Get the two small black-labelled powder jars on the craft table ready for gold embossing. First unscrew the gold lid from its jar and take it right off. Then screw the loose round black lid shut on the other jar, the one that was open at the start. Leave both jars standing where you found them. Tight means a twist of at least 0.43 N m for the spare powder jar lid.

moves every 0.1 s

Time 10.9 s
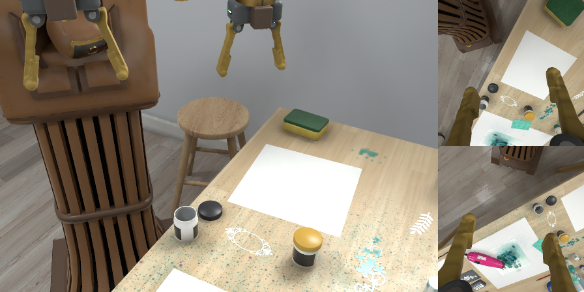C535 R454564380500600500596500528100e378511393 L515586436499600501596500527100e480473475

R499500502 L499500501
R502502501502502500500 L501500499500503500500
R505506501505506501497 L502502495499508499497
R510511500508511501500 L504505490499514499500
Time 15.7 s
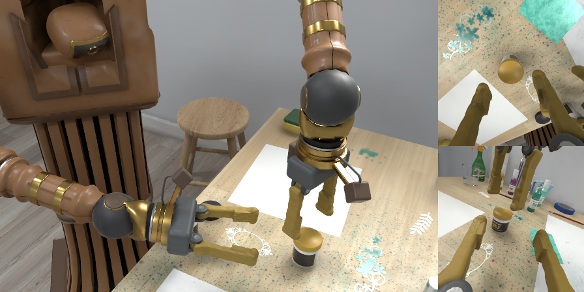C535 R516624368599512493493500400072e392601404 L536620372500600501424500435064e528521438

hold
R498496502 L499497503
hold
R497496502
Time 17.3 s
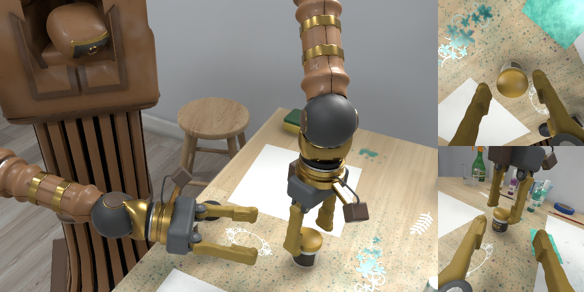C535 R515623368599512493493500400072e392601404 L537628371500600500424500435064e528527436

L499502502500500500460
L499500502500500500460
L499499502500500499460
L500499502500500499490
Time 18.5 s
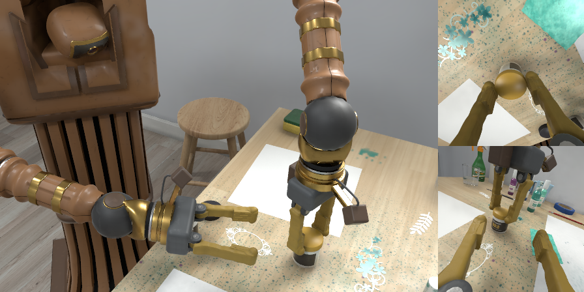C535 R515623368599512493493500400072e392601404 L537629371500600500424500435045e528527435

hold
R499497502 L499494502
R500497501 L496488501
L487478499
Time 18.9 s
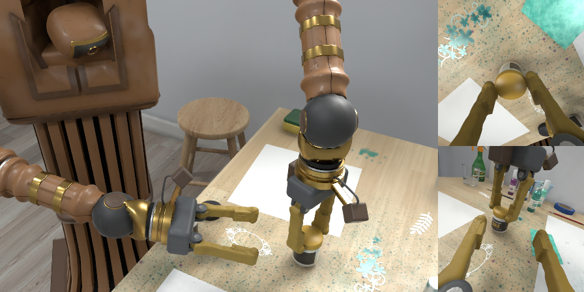C535 R516623368599512493493500400072e392601404 L537627371500600500424500435045e528527435

L475470497
L461466495
L451467494
L447476496
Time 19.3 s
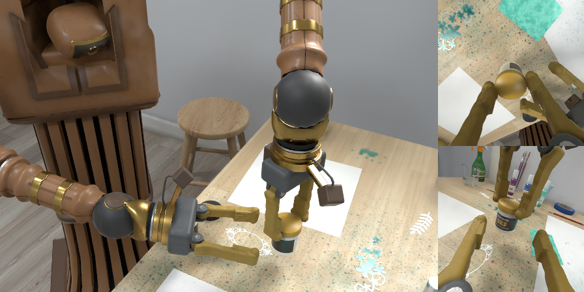C535 R516623368599512493493500400072e393600404 L525618369500600500424500435045e523519435

L449486499
L460494502
L472498503
L483500504
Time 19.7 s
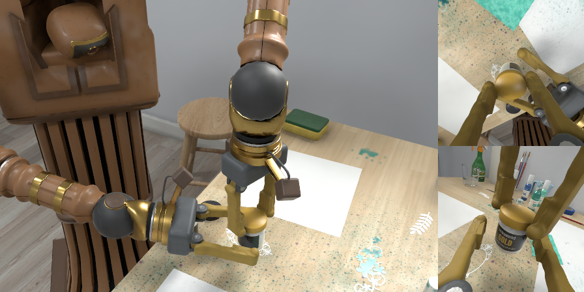C535 R516623368599512493493500400072e393600404 L513616368500600500424501435045e516515433

R498497502500500500460 L490500503
R498497502500500500460
R498497502500500500460
R498496502500501500460
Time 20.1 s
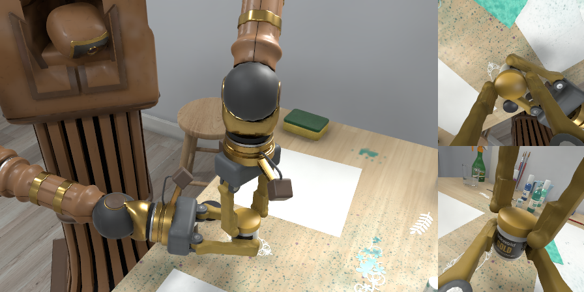C535 R516623368599512493493500400035e393601404 L511616368500600500424500435045e515514433

R498496502500501500464
L500499502499499500500
hold
hold
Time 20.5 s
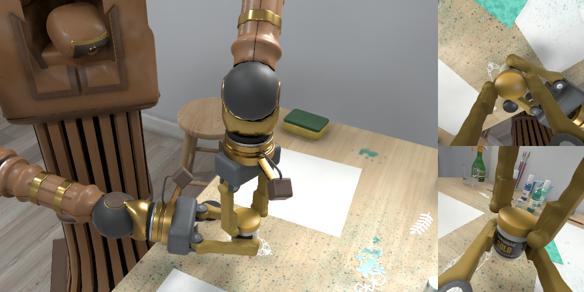C535 R516623368599512493493500400035e392601404 L511616368500600500424500435045e515514433

hold
R497497502 L500499502500498500500
R496497502 L500499501500494500500
L499499501500475500500
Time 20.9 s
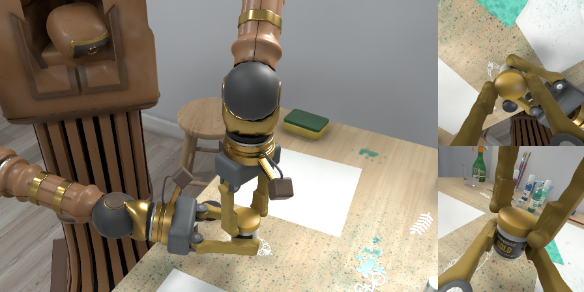C535 R516623368599512494494500400035e392600404 L511616368500600500426500433045e515514433

L500499501499453499500
L500499502499435499500
L501499502499431499500
L502499502500446499500
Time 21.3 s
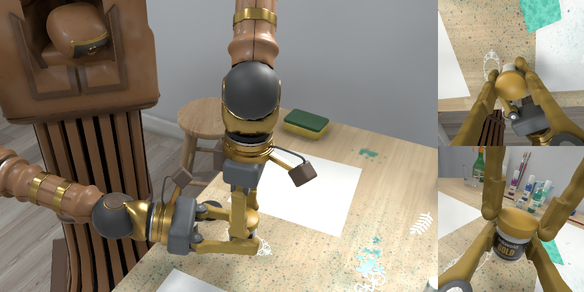C535 R516623368599511494493500400034e392600404 L510616368499600500480500402045e510512431

hold
hold
hold
hold
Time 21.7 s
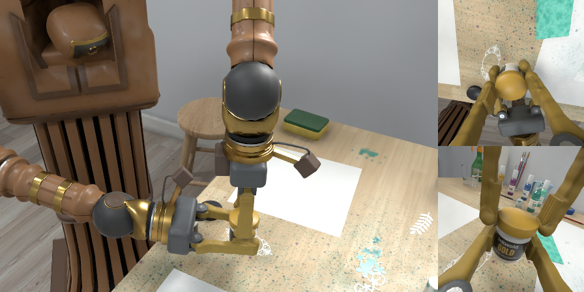C535 R516623368599511493493500400034e392601404 L511616368499600500498500400045e508511431

hold
R497497502 L501499501499477499500
R498497501 L501499502499454499500
L501499501500435499500
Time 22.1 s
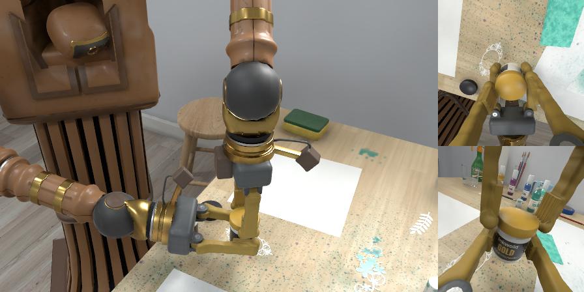C535 R516623368599511493493500400034e392601404 L511616368499600500525500403045e506510430

R498497502500500500500 L501499502500428499500
L500499502500426499500
L500499502499425499500e470513483
L500499502499425499500
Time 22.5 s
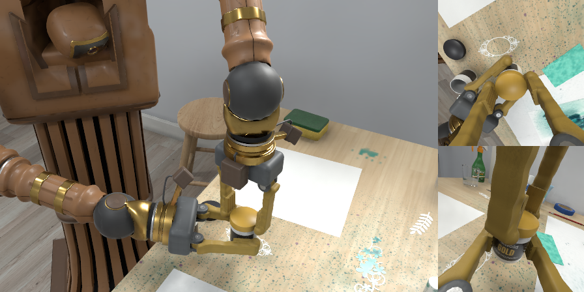C535 R516623368599511493493500400034e393601405 L511616368499600501587501451045e498509428

L500499501499425498500
L500499501500425498500
L500499501500425498500
L500499501499425499500
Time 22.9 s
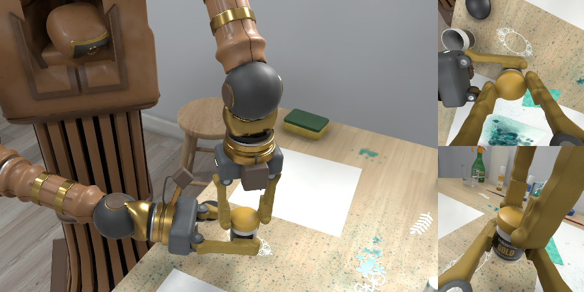C535 R516623368599511493493500400034e393601405 L511615368499600501595500530045e489510425

L501499502499425499500
R497497502 L501499502499425499500
L501499502500425499500e484522487
L500499502500425499500e492520489
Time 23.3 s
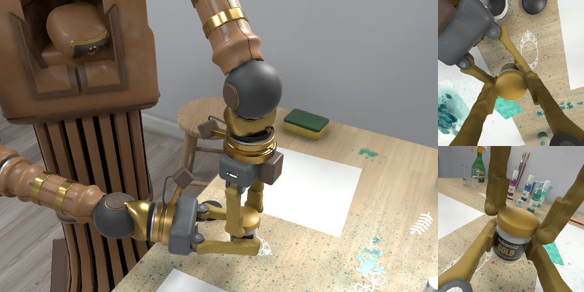C535 R516623368599511493493500400034e393601405 L511615368499600500543500590045e481511424

L500499502500425499500e498518490
L501499502500425499500e503517491
L501499502500425499500e503517491
L501499502500425499500e504517491
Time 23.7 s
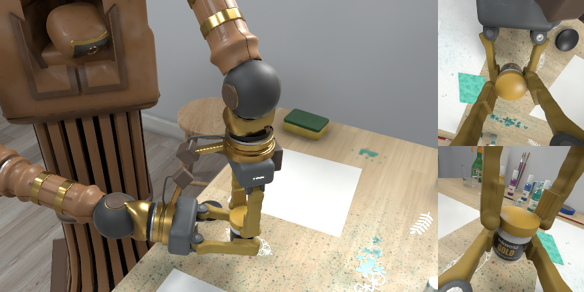C535 R516623368599511493493501400034e393601404 L511615368500600500464500593045e480511423

L501499502500425499500e504517491
L501498502500425499500e504516492
L501498502500425499500e505516492
L501499502500425499500
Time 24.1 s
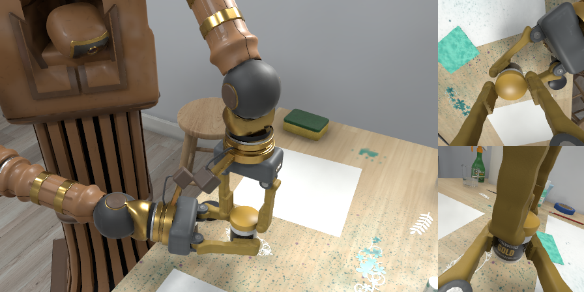C535 R516623368599511493493501400034e393601404 L511615368500600500407500537045e479512423

L500498502500429500500
L500496502499448500500
L500494502499470500500
L500494502
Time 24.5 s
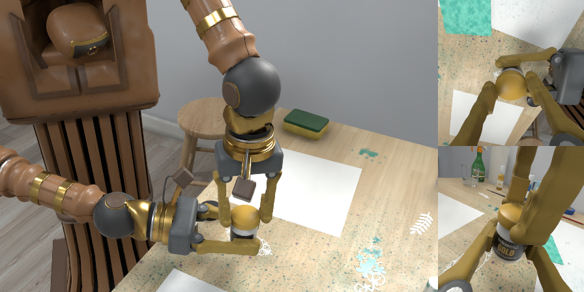C535 R516623368599511493493500400034e393600404 L511614368500600500401500484045e476513423

hold
hold
hold
L499499502500500500500
